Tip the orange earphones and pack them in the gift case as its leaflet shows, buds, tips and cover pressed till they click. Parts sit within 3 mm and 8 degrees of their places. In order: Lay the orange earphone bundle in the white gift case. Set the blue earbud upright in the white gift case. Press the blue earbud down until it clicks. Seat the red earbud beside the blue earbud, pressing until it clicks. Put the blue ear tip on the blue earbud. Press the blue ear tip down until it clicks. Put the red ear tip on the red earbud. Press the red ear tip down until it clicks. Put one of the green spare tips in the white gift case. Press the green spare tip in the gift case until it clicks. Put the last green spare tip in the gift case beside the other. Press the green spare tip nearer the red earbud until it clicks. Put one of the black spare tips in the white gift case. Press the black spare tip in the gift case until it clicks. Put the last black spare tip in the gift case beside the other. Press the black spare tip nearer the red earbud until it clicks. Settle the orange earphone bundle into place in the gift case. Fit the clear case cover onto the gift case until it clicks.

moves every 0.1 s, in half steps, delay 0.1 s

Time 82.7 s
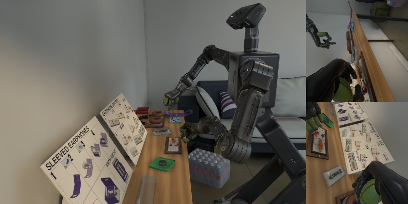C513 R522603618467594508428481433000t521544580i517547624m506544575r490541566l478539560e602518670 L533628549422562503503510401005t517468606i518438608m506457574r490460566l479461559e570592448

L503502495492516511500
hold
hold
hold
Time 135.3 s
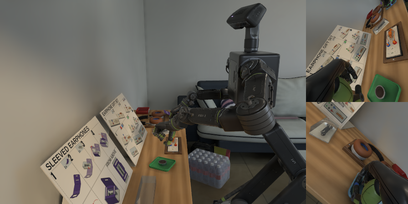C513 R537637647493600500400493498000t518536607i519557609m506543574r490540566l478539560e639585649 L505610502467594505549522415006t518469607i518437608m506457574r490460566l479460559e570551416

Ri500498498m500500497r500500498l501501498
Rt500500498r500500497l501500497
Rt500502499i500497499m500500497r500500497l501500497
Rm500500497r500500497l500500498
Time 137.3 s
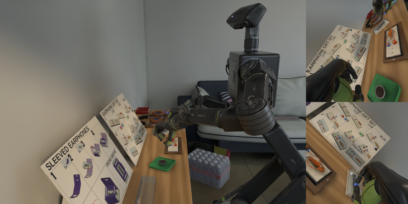C513 R526622589468595499406468488000t517535606i519556608m506544568r490541561l478540555e632607615 L505610502467594505549522415006t518469607i518437608m506457574r490460566l479460559e570551416

R480504400494494494500e452520442
R478508399499494486500e429512468
R476514398502494480500e407504487
R477518401504494477500e394496494
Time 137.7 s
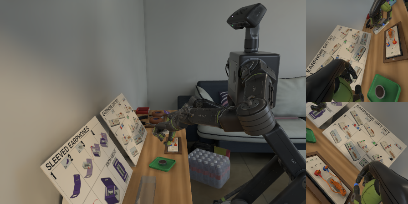C513 R521624567477597496404477484000t517535606i519556608m506544568r490541561l478540555e618609607 L505610502467594505549522415006t518469607i518437608m506457574r490460566l479460559e570551416

R477518401503494474500t501503499e386488488
R478518408503494474500e392480481
R488518443e430484494
R498518483500500496500e475492509
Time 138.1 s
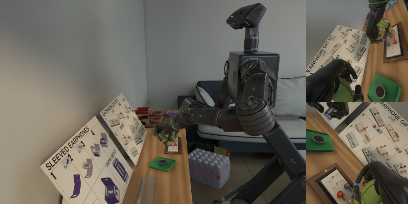C513 R517628548493600499402493480000t518535606i519556608m506544568r490541561l478540555e597606604 L505610502467594505549522415006t518469607i518437608m506457574r490460566l479460559e570551416

R504512502
hold
hold
hold
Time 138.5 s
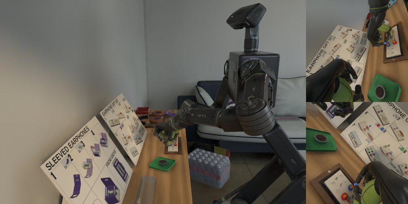C513 R517630549493600499402493481000t518535606i518556608m506544568r490541561l478540555e597606605 L505610502467594505548522415006t518469607i518437608m506457574r490460566l479460559e570551416

hold
hold
R508496498e495498504
R512496495e493496508
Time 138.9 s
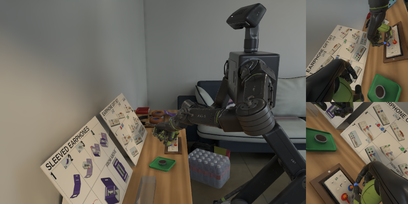C513 R518630548493600499402493481000t518535607i518556608m506544568r490541561l478540555e597606606 L505610502467594505549522415006t518469607i518437608m506457574r490460566l479460559e570551416

R509500496e492494511
R504504497e492494511
R502504501
R502504501
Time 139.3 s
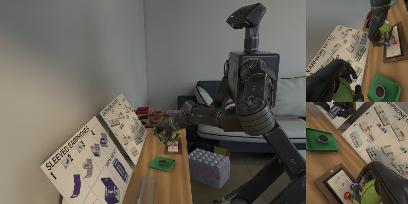C513 R519631547493600499402493481000t518535607i518556609m506544568r490541561l478540555e595605608 L505610502467594505549522415006t518469607i518437608m506457574r490460566l479460559e570551416

hold
hold
hold
R502502501
R502504501
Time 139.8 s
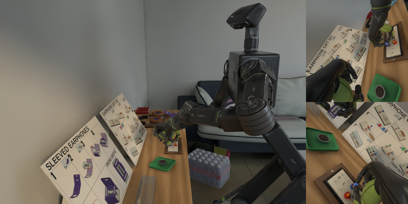C513 R519631547493600499402493481000t518535606i518556608m506544568r490541561l478540555e595605608 L505610502467594505549522415006t518469607i518437608m506457574r490460566l479460559e570551416

hold
hold
hold
Rt500501499i500499499
Rt500500501i500499500
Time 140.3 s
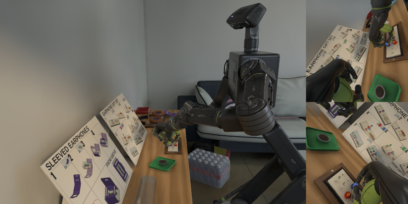C513 R519631547493600499402493481000t518535606i518556608m506544568r490541561l478540555e596605608 L505610502467594505549522415006t518469607i518437608m506457574r490460566l479460559e570551416

Rt500498500i500502500
Rt500495500i499505500
Rt500495501
Rt500498500i499505500m500500502r500500501l500500501
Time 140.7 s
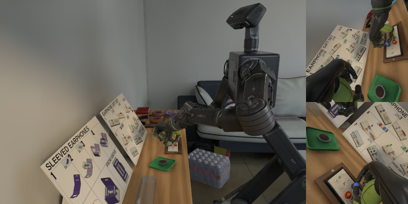C513 R519632547493600499402493481006t518531607i518561608m506544568r490541561l478540555e596605608 L505610502467594505549522415006t518469607i518437608m506457574r490460566l479460559e570551416

Ri500502500r500500502l500499502
Rm500500504r500499503l501499503
R504492502t500501500r500499503
R505480503501500498500m500500503r500500502l500500502
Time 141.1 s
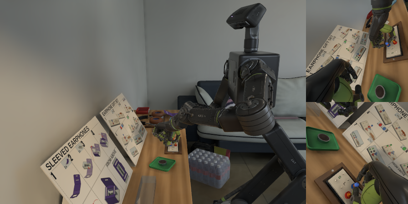C513 R519631547493600499402493481007t518531606i518563608m507543572r490540564l479539558e596605608 L505610502467594505549522415006t518469607i518437608m506457574r490460566l479460559e570551416

R512478502502500492500r500500502
R523486504503500486500l500500501
R523496504502500488500m500500501
R512498502501500494500
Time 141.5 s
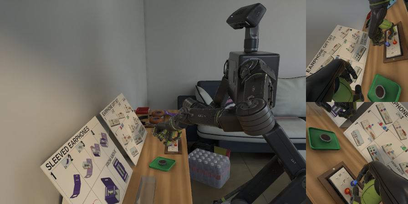C513 R522629548501600501402501481007t518531607i518563608m507543574r490540566l479539559e594605607 L505610502467594505549522415006t518469607i518437608m506457574r490460566l479460559e570551416

hold
hold
R504504502
R504510502
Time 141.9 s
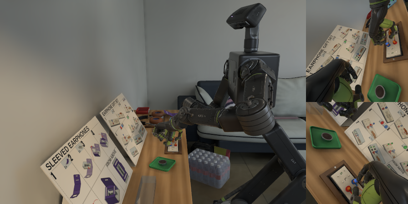C513 R523629548502600501402502481007t518532607i518563608m507543574r490540566l479539559e594605607 L505610502467594505549522415006t518469607i518437608m506457574r490460566l479460559e570551416

R503512504
R503510504
R503512504
R504516502
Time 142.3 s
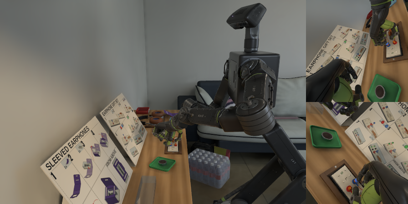C513 R523630548501600500402501480006t518532607i518562607m507543574r490540566l479539559e595605607 L505610502467594505549522415006t518469607i518437608m506457574r490460566l479460559e570551416

hold
Ri499502502
Ri499502503
hold
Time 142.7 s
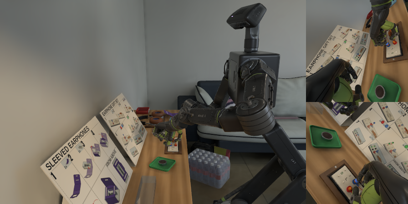C513 R522631548500600500402500481006t518532607i518561606m507543574r490540566l479539559e595605607 L505610502467594505548522415006t518469607i518437608m506457574r490460566l479460559e570551416

Ri499503504
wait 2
R504514505
R504516505i499504505
hold
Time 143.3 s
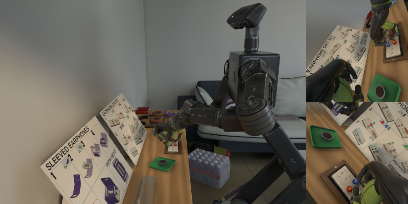C513 R522631548500600500402500481006t518532607i518561606m507543574r490540566l479539559e595605607 L505610502467594505548522415006t518469607i518437608m506457574r490460566l479460559e570551416

hold
Ri498505505
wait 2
Ri498506506
R504518505
R504520505
hold
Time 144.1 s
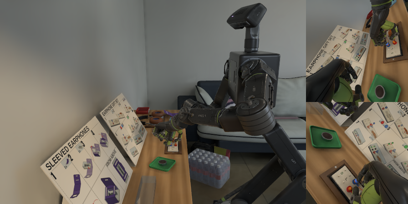C513 R522630548499600500402499481006t518532607i518561607m507543574r490540566l479539559e595605607 L505610502467594505548522415006t518469607i518437608m506457574r490460566l479460559e570551416

Ri498507506
hold
Ri498508506
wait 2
Ri498509506
R505520507
hold
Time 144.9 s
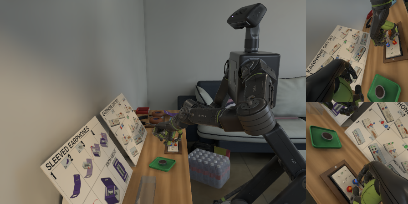C513 R523631548500600500402500480006t518532607i518562608m507543574r490540566l479539559e596605608 L505610502467594505548522415006t518469607i518437608m506457574r490460566l479460559e570551416

R502518508
Ri498508505
hold
hold
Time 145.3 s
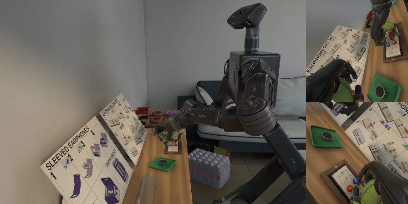C513 R523631548500600500402500480006t518532607i518562608m507543574r490540566l479539559e596605608 L505610502467594505549522415006t518469607i518437608m506457574r490460566l479460559e570551416

R502502508t500502499i500500501
R504484514502500496500t500503499i500498500m500500497r500500498l500500498
R506470540501496507500i501496498r500500497
R508462568499492518500t499500500i500499499m500500501r500500501l500500501
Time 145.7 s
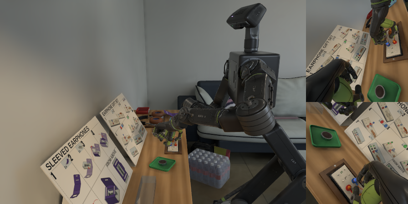C513 R523628552499600501402499479003t518534606i518561608m507543572r490540564l478539558e596605611 L505610502467594505549522415006t518469607i518437608m506457574r490460566l479460559e570551416

R514466590500488525500t500499501
R517470598499486527500e561472613
R517474603498486529500e568458617
R514476603501488528500e574446611
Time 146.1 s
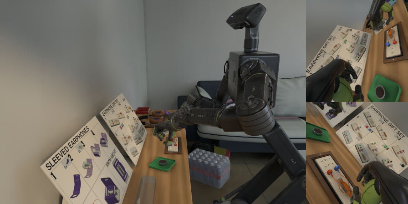C513 R525621572479598499407480470005t518533607i518562608m507543574r490540566l478539560e609599634 L505610502467594505548522415006t518469607i518437608m506457574r490460566l479460559e570551416

R515482602504488523500
R512486603506488515500
R511492604511488506500
R509496603513488501500
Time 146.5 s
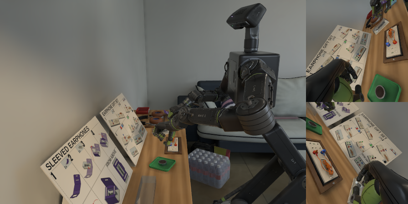C513 R527618595468595501413471461005t518533607i518562608m507543574r490540566l478539560e621583654 L505610502467594505549522415006t518469607i518437608m506457574r490460566l479460559e571551416

R509498603513490498500
R509498603514490496500
R509498603515490497500
R510500602514488499500
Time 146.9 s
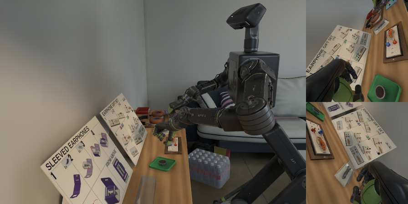C513 R529618617469595508416477451005t518533607i518562608m507543574r490540566l478539560e625561667 L505610502467594505549522415006t518469607i518437608m506457574r490460566l479460559e571551416

R509504596510488494500
R508506593505490491500
R505508583500492491500
R503510565497494489500
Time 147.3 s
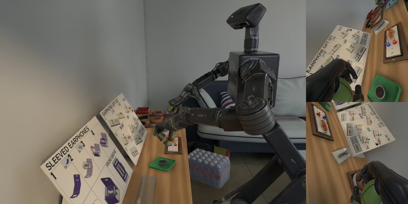C513 R531620637474596510419484444005t518533607i518562608m507543574r490540566l478539560e625545672 L505610502467594505549521415006t518469607i518437608m506457574r490460566l479460559e571551416

R502510554495494488500
R503510552495494488500
R505514566493492487500
R507520586490488481500e488538493
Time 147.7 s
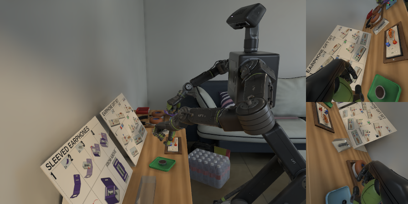C513 R531623650482598505421489440005t518533607i518562608m507543574r490540566l478539560e624545672 L505610502467594505549522415006t518469607i518437608m506457574r490460566l479460559e570551416

R506526592488488480500e478550490
R506530585489488483500
R503518557494492490500
R505508521498496495500
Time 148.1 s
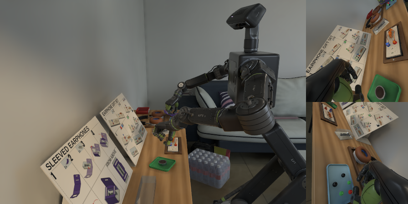C513 R533629667494600495425492434005t518533607i518562608m507543574r490540566l478539560e619555670 L505610502467594505549521415006t518469607i518437608m506457574r490460566l479460559e570551416

hold
hold
hold
hold
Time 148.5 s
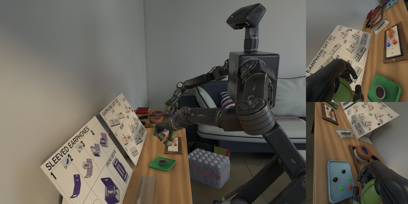C513 R533629667495600495425493434005t518533607i518562608m507543574r490540566l478539560e618555670 L505610502467594505549521415006t518469607i518437608m506457574r490460566l479460559e571551416

R498520499
R495542497
R497542496
R501526498
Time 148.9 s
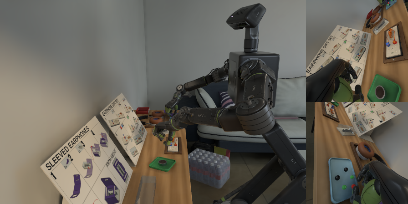C513 R532636667495600495425493434005t518533607i518562608m507543574r490540566l478539560e616560668 L505610502467594505549521415006t518469607i518437608m506457574r490460566l479460559e571551416

R501512498
hold
Ri500499500
Rt499499500
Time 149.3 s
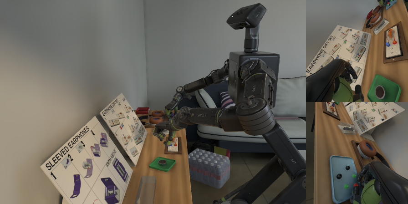C513 R532637667495600496425493434004t518533606i518561608m507543574r490540566l478539560e616561668 L505610502467594505548522415006t518469607i518437608m506457574r490460566l479460559e570551416

hold
hold
hold
hold
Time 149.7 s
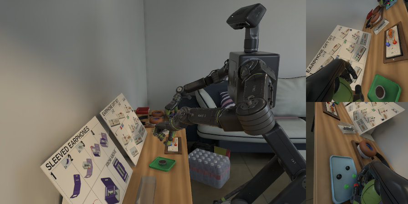C513 R532637666495600496425493434004t517533606i518561607m507543574r490540566l478539560e616561668 L505610502467594505549522415006t518469607i518437608m506457574r490460566l479460559e570551416

hold
Rt500499501
hold
Ri500501501
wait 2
R504502500
R504500500t499499502
hold
R503500499
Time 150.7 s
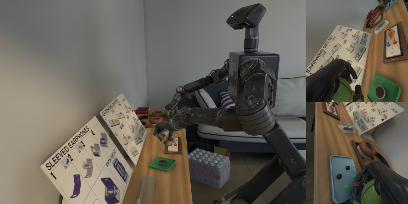C513 R532637666495600496425493434004t517533607i518561608m507543574r490540566l478539560e616560668 L505610502467594505549521415006t518469607i518437608m506457574r490460566l479460559e570551416

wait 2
R502500501t500498500
Rt500504500i500495500
hold
Rt500504500i500495500
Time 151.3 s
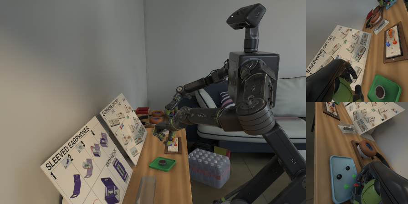C513 R532637667495600496425493434000t517536607i518558608m507543574r490540566l478539560e616560668 L505610502467594505549521415006t518469607i518437608m506457574r490460566l479460559e570551416

Ri501494500
Rt501499498i501497498m500500499r500500499l501500499
Rm500500497r500500497l501500497
Rt500501498
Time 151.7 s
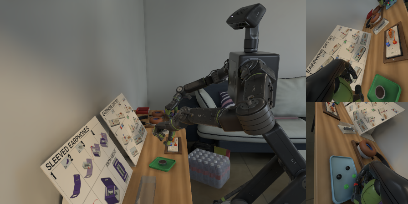C513 R532637667495600496425493434000t518535606i519556608m507543573r490540565l479539559e616561668 L505610502467594505549521415006t518469607i518437608m506457574r490460566l479460559e570551416

Rt500503499i500497499m500500497r500500497l500500497
Rm500500497
hold
Rm500500498r499501498l500501499
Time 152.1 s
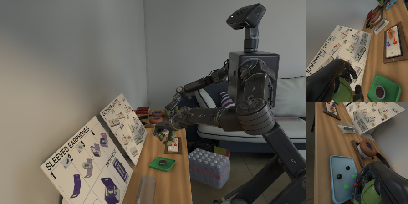C513 R532637667495600496425493434000t518535606i519555608m507543569r491540562l479539556e616561668 L505610502467594505549521415006t518469607i518437608m506457574r490460566l479460559e570551416

R501496498
R501488498
R501478498
R501468498
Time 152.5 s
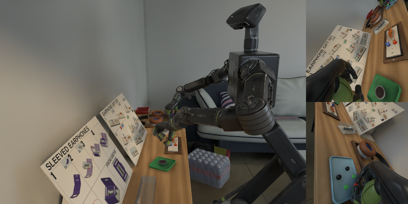C513 R532635667495600496425493434000t518535606i519555608m507543568r490541561l478540555e616559668 L505610502467594505549521415006t518469607i518437608m506457574r490460566l479460559e570551416

R501468498
R503480499
R503492499
hold
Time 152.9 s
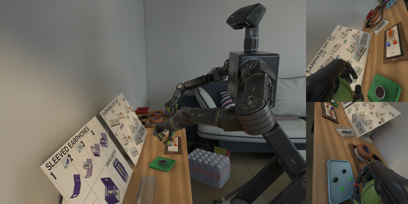C513 R532631667495600496425493434000t518535606i519555608m507543568r490541561l478540555e617557669 L505610502467594505549521415006t518469607i518437608m506457574r490460566l479460559e570551416

hold
R498486453506506510500
R497474409510510519500
R502468396512510520500
R501472407510510519500
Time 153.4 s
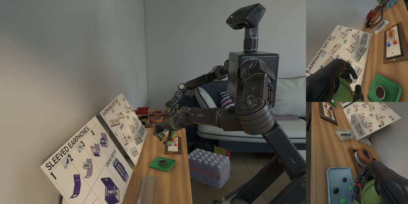C513 R531628655487599501423490437000t518535606i519555608m507543568r490541561l478540555e623550671 L505610502467594505548521415006t518469607i518437608m506457574r490460566l479460559e571551416

R500476418506508517500
R499480431506506515500e503482504
R500486443505504512500e499492502
R499488447503504511500e498506499
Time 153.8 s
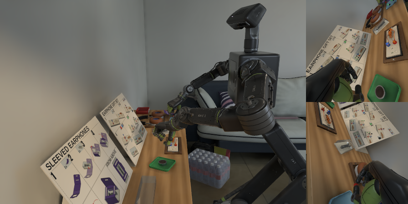C513 R531624639476597509421485441000t518535606i519555608m507543568r490541561l478540555e624546672 L505610502467594505549521415006t518469607i518437608m506457574r490460566l479460559e570551416

R501488444504504509500
R499488427498506508500
R496490407490508506500
R494494394487510502500
